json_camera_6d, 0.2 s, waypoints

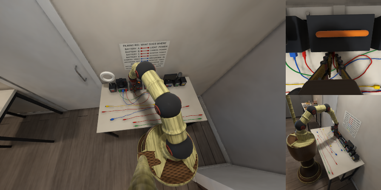R -99 -55 1168, 0 47 88, 99 -12 6, 10. Base. Head -6 61. Camera 1051, 0 -48 -88
{"arm": {"position": [-0.099, -0.055, 1.168], "rotation": [-0.129, -0.874, 0.469, 0.992, -0.115, 0.058], "gripper": 0.010}, "base": [0.000, 0.000, 0.000], "head": [-0.109, 1.065]}

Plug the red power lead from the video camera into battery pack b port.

{"arm": {"position": [-0.100, -0.066, 1.171], "rotation": [-0.126, -0.884, 0.449, 0.992, -0.112, 0.058], "gripper": 0.000}, "base": [0.000, 0.000, 0.000], "head": [-0.109, 1.065]}
